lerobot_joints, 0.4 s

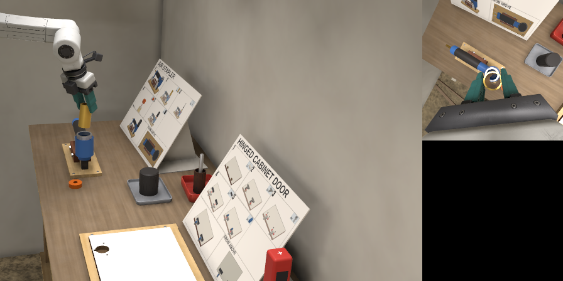R joints -87 80 97 104 -61 -72 126, 760 282 229, 31 20 -93, 54 -84 0, 36. Torso joints 559. Base. Camera 243 -1468 909, 44 81 -39, 89 -45 7
{"j1.pos": -86.9, "j2.pos": 79.8, "j3.pos": 97.1, "j4.pos": 103.7, "j5.pos": -61.0, "j6.pos": -72.0, "j7.pos": 126.1, "grip.pos": 39, "t1.pos": 558.7, "forward.pos": 0.0, "left.pos": 0.0, "turn_left.pos": 0.0}

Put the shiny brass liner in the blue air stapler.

{"j1.pos": -86.5, "j2.pos": 78.0, "j3.pos": 98.3, "j4.pos": 99.8, "j5.pos": -59.6, "j6.pos": -70.4, "j7.pos": 126.9, "grip.pos": 0, "t1.pos": 558.9, "forward.pos": 0.0, "left.pos": -0.1, "turn_left.pos": 0.0}
